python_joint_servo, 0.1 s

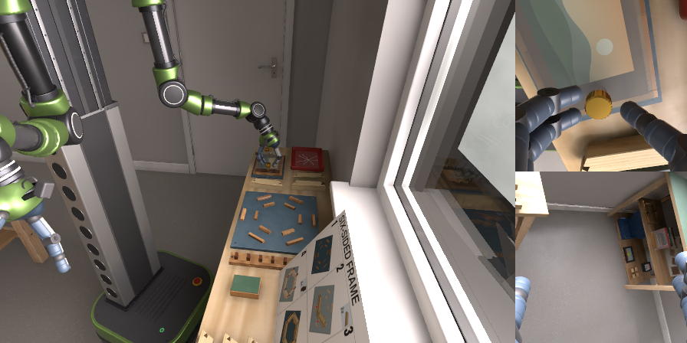R joints 52 -17 135 22 -109 23, 347 -473 347, 53 -50 -68, 8 -77 63, 126, tips 0 -75 146, 12 74 147, -12 74 147. L joints 44 -3 78 38 -54 114, 396 451 61, 0 -1 -100, 100 -9 0, 34, tips 0 26 145, 12 -25 146, -12 -25 147. Torso joints 822. Base. Camera 806 -595 722, -34 77 -53, 91 41 0
right.servo_j([0.906, -0.292, 2.360, 0.377, -1.903, 0.394])
right.gripper.move(0.126)
right.move_thumb(0.000, -0.075, 0.146)
right.move_index(0.012, 0.074, 0.147)
right.move_middle(-0.012, 0.074, 0.147)
left.servo_j([0.776, -0.046, 1.361, 0.663, -0.936, 1.984])
left.gripper.move(0.034)
left.move_thumb(0.000, 0.026, 0.145)
left.move_index(0.012, -0.025, 0.146)
left.move_middle(-0.012, -0.025, 0.147)
torso.move(0.822)
base.move(0.000, 0.000, 0.000)

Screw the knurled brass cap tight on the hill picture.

left.servo_j([0.778, -0.049, 1.362, 0.666, -0.932, 1.976])
left.gripper.move(0.033)
left.move_thumb(0.000, 0.025, 0.146)
left.move_index(0.012, -0.024, 0.147)
left.move_middle(-0.012, -0.023, 0.147)
